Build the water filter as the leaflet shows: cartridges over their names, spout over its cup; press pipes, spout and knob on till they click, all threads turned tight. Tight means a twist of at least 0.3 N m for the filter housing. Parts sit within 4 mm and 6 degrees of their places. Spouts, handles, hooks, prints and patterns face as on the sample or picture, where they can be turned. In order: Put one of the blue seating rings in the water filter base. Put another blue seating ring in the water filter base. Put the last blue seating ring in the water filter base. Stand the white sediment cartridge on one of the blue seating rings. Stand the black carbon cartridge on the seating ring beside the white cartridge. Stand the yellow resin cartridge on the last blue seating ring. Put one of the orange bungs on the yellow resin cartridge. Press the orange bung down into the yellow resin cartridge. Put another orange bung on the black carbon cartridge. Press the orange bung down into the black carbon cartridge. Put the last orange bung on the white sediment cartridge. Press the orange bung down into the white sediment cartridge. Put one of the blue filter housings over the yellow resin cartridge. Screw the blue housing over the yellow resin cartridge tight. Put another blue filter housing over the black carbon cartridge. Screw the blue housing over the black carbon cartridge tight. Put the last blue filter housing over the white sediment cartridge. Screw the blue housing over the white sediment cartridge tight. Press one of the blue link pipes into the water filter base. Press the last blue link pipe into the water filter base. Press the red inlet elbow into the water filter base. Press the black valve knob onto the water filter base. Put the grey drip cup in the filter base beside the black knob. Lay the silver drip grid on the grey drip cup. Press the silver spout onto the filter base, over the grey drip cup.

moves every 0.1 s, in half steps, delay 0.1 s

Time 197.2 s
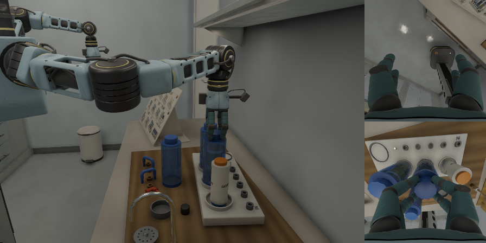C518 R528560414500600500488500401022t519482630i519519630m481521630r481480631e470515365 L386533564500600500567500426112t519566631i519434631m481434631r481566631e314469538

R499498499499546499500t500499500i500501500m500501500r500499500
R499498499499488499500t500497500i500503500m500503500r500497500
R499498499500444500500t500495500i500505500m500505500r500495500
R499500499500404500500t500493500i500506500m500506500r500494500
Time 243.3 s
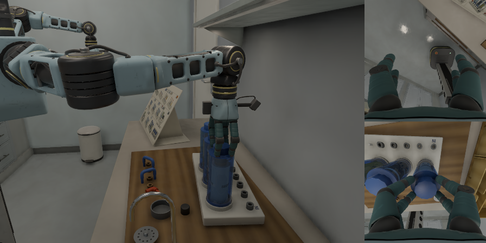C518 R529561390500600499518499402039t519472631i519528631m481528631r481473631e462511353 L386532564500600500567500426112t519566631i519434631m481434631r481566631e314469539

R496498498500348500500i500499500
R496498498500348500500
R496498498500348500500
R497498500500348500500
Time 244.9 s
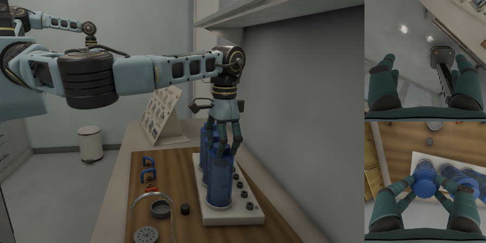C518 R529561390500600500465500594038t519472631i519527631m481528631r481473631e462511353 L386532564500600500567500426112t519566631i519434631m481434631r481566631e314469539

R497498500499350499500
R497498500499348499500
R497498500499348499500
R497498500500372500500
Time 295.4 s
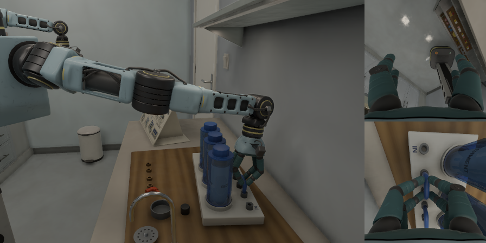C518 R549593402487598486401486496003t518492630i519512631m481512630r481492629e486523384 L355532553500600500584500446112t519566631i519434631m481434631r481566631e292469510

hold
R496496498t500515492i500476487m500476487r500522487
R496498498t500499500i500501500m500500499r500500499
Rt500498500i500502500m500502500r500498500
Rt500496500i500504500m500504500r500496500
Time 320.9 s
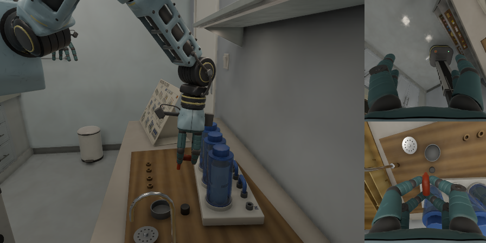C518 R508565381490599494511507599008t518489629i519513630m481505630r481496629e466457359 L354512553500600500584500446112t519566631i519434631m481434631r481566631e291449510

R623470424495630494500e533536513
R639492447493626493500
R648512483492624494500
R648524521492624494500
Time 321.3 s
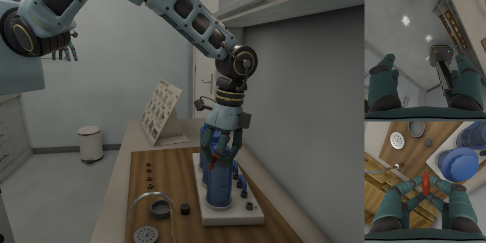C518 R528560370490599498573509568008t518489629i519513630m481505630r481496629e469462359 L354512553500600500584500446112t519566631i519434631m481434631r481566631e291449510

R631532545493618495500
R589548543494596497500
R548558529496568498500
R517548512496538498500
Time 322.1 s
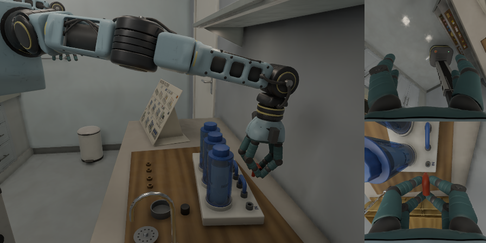C518 R550570377491600500600509503008t518489629i519513630m481505630r481496629e481497368 L355512553500600500584500446112t519566631i519434631m481434631r481566631e291449510

R497500500t500526485i500458466
R496506498 L497506497
R496518498e501518501 L496518498e501518501
R496536498e501536504 L496538498e501536501
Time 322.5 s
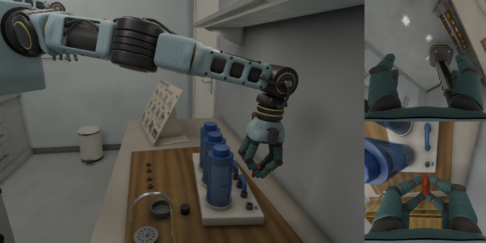C518 R550571378491600500600509503008t518489629i519513630m481505630r481496629e481497368 L355513553500600500584500446112t519566631i519434631m481434631r481566631e291449510

R497554500e501554504 L497556500e501552501
R497564500e501564504 L497566500e503558503
R497560500e501562504 L497562500e501558501
R497556500e500560503 L497558500e501556501
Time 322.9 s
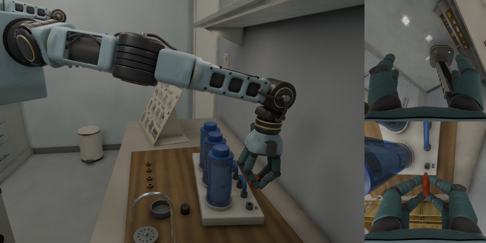C518 R550580378491600500600509503008t518489629i519513630m481505630r481496629e481504369 L355522553500600500584500446112t519566631i519434631m481434631r481566631e291456510

R497548500e501554501 L496552498e500554500
R496548498e500552500 L496550498e501552499
R496538498e500546497 L496540498e501552499
R497524500e500530497 L497526500e503536497
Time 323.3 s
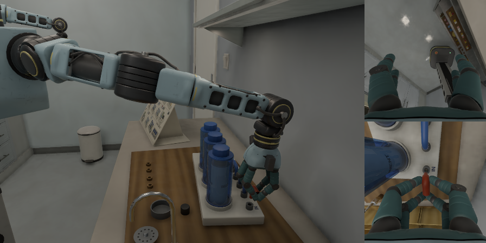C518 R550588378491600500600509503008t518489629i519513630m481505630r481496629e481513369 L355530553500600500584500446112t519566631i519434631m481434631r481566631e291464510

R497510500
hold
hold
L496500498
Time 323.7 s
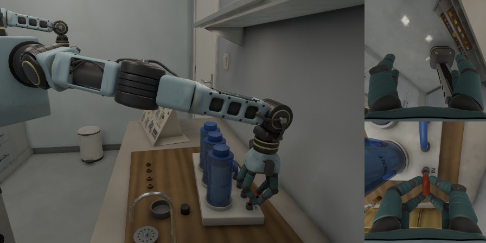C518 R550590378491600500600509503008t518489629i519513630m481505630r481496629e481516368 L355532553500600500584500446112t519566631i519434631m481434631r481566631e291469510

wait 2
R496498498499504493500
R491502503496508490500
R489510502496508490500
R489518502
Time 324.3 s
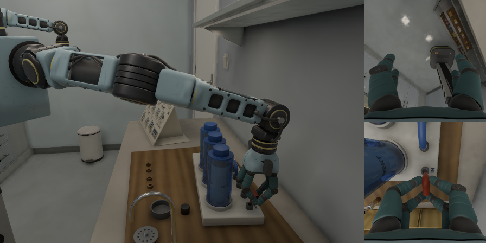C518 R550591378494600499600506501008t518489629i519513630m481505630r481496629e481513367 L355532553500600500584500446112t519566631i519434631m481434631r481566631e291469510

R493522501
R496522501
R497516500
hold
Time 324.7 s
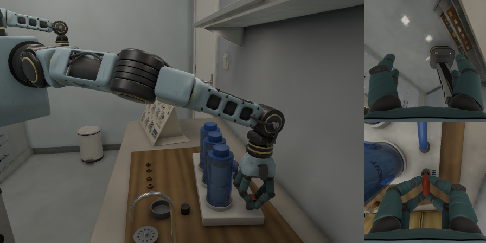C518 R549594378496600498600504499008t518489629i519513630m481505630r481496629e481512366 L355532553500600500584500446112t519566631i519434631m481434631r481566631e291469510

hold
hold
hold
Rt501525486i500458465
hold
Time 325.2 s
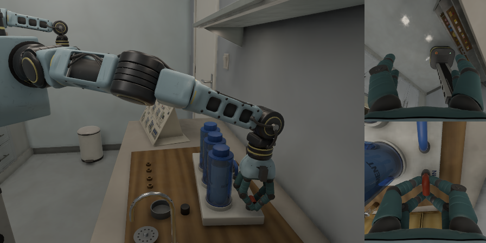C518 R549595378496600498600504500008t518489629i519513630m481505630r481496629e481513366 L355532553500600500584500446112t519566631i519434631m481434631r481566631e291469510

hold
R496498501
hold
hold
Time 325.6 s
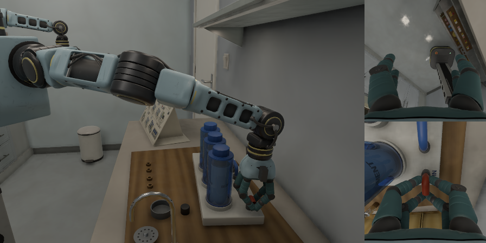C518 R549595378496600498600504499008t519489629i519513630m481505630r481496629e481513366 L355532553500600500584500446112t519566631i519434631m481434631r481566631e291469510

hold
R496504498
R496512498500498500500
R496518498
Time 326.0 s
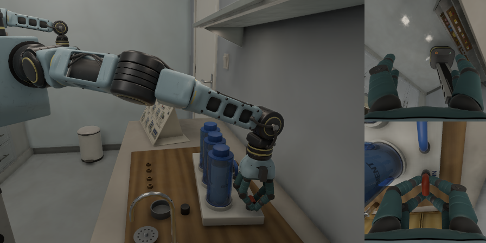C518 R549595378496600498600504499008t519489629i519513630m481505630r481496629e481513366 L355532553500600500584500446112t519566631i519434631m481434631r481566631e291469510

R496522498500496500500
R496522498
R497522500
Rt499528483i500460470
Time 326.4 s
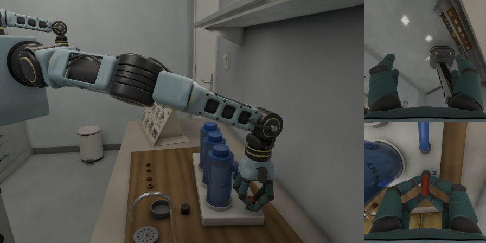C518 R549596378497600499600503501008t519488629i519512629m481505630r481496629e481514367 L354533553500600500584500446112t519566631i519434631m481434631r481566631e292469510

hold
hold
R497526497
R497530497
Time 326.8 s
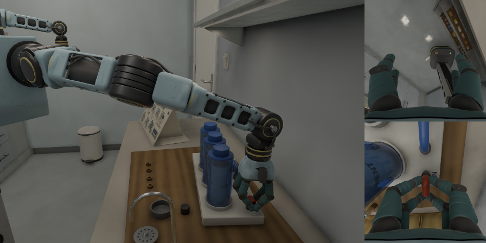C518 R549596379497600499600503501008t518489629i519513629m481505630r481496629e481515367 L354533553500600500584500446112t519566631i519434631m481434631r481566631e292469510

R497532497
hold
hold
hold
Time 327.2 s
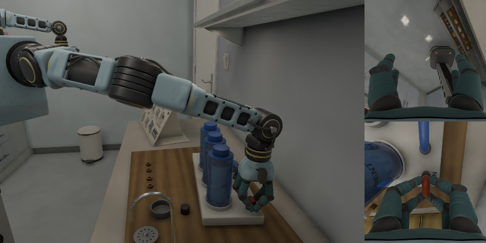C518 R549596379497600500600503501008t518489629i519513629m481505630r481496629e481516367 L353533553500600500584500446112t519566631i519434631m481434631r481566631e292469510

R497518497
R496508498
R496498498
R494492500
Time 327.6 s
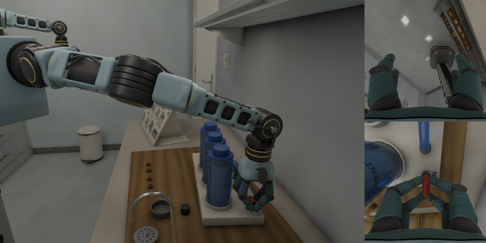C518 R549596378497600499600503501008t518489629i519513629m481505630r481496629e481515367 L354533553500600500584500446112t519566631i519434631m481434631r481566631e292469510

R494490500
hold
hold
hold
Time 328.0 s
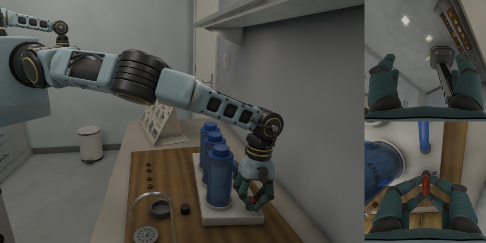C518 R549596378496600498600504501008t518489629i519513630m481505630r481496629e481512366 L355532553500600500584500446112t519566631i519434631m481434631r481566631e292469510

R494494500t500521489i500467480m500469478r500530478
R494496500t500508497i500487495m500488494r500511494
Rt500499500i500501500m500501500r500499500
Rt500497500i500503500m500503500r500497500
R494498500t500495500i500504500m500504500r500496500
hold
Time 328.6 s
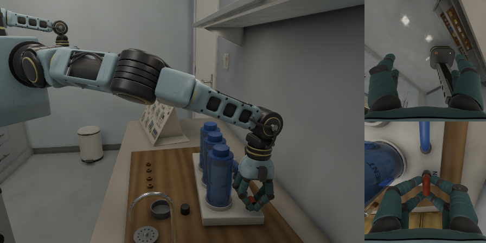C518 R549595378496600498600504501013t518487629i519517631m481508630r481494630e481512366 L355532553500600500584500446112t519566631i519434631m481434631r481566631e291469510

Rt500499500i500501499
Rt500502500m500502500
hold
hold
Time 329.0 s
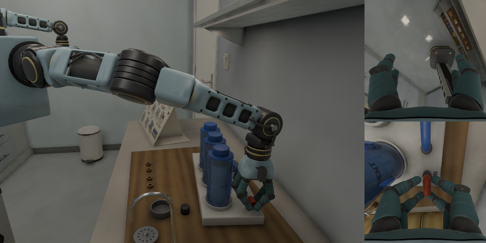C518 R549595378496600498600504501017t518485629i519519630m481510630r481491630e481512366 L355532553500600500584500446112t519566631i519434631m481434631r481566631e291469510

Ri500498500
Ri500497500
R497482497500496500500
R496452490501488501500i500497500
R493426471503460500500t500497500i500499500m500507500r500492500
R484416444506420500500t500496501i500500501r500491501
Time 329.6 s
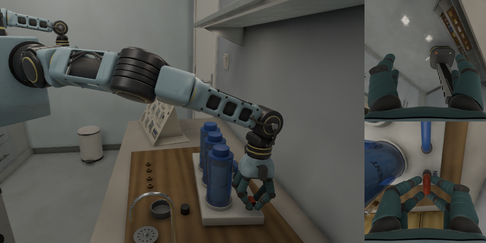C518 R549593378496600498600504503015t518486629i519517630m481511630r481491630e480510366 L355532553500600500584500446112t519566631i519434631m481434631r481566631e291469510

R470424424508386500500t500495501i500503501m500508501r500491501
R454440418510372502500r500494501
R432460427510368502500t500497501i500503501m500504501
R412480446510370499500i500502500r500497500
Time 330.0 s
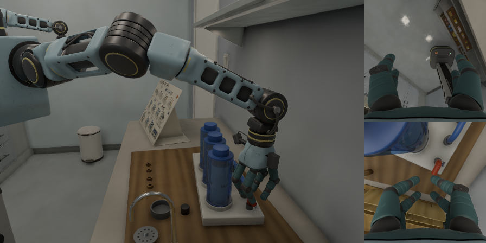C518 R545582369497600500586503552020t518482630i519518631m481518631r481482631e477496363 L355532553500600500584500446112t519566631i519434631m481434631r481566631e291469510

R397496465510372499500t500498500i500502500m500502500e442426461
R392508483509374497500r500498500
R394516500509374497500t501498500i500502500m500501500
R397522516509372497500m500501500
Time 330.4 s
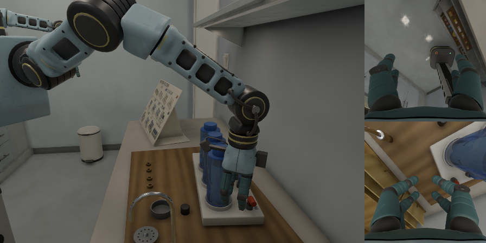C518 R532580362497600502532499595025t518480631i519520631m481521631r481479631e469483357 L355532553500600500584500446112t519566631i519434631m481434631r481566631e292469510

R401526529509372497500i500502500m500501500r500498500
R406526540507372496500t500499500i500501500e460484474
R412528549509372495500t500499500i500501500m500502500e468490480
R416528559509372495500
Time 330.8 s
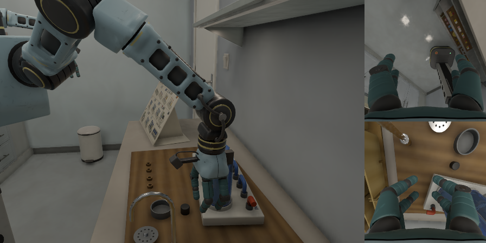C518 R516583365497600504463495593028t519478631i519522631m481522631r481478631e460479351 L355532553500600500584500446112t519566631i519434631m481434631r481566631e292469510

R427530568510374493500t500499500i500501500r500499500
R435534574510376493500i500501500
R453534585509372492500t500498500i500502500m500501500r500499500
R474528595509362489500r500499500
